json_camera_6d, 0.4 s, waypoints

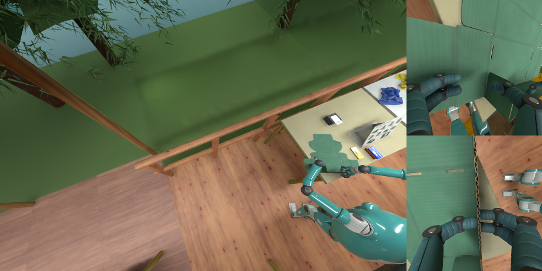R 1463 390 1440, 6 36 93, -6 93 -36, 0, tips 0 -2 126, 12 14 128, -12 14 128. L 1252 331 1490, 57 27 78, 82 -23 -52, 41, tips 0 30 130, 12 -29 130, -12 -28 130. Base. Camera 1616, -7 -38 -92
{"right": {"position": [1.463, 0.390, 1.440], "rotation": [0.996, 0.029, -0.079, -0.056, 0.931, -0.361], "gripper": 0.000, "thumb": [0.000, -0.002, 0.126], "index": [0.012, 0.014, 0.128], "middle": [-0.012, 0.014, 0.128]}, "left": {"position": [1.252, 0.331, 1.490], "rotation": [-0.035, -0.935, 0.353, 0.821, -0.228, -0.523], "gripper": 0.041, "thumb": [0.000, 0.030, 0.130], "index": [0.012, -0.029, 0.130], "middle": [-0.012, -0.028, 0.130]}, "base": [0.000, 0.000, 0.000]}

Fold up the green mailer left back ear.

{"right": {"position": [1.464, 0.393, 1.448], "rotation": [0.996, 0.031, -0.082, -0.059, 0.929, -0.365], "gripper": 0.000, "thumb": [0.000, 0.007, 0.121], "index": [0.012, 0.005, 0.125], "middle": [-0.012, 0.005, 0.125]}, "left": {"position": [1.240, 0.239, 1.534], "rotation": [-0.006, -0.967, 0.253, 0.803, -0.156, -0.575], "gripper": 0.042, "thumb": [0.000, 0.030, 0.130], "index": [0.012, -0.029, 0.130], "middle": [-0.012, -0.028, 0.130]}, "base": [0.000, 0.000, 0.000]}
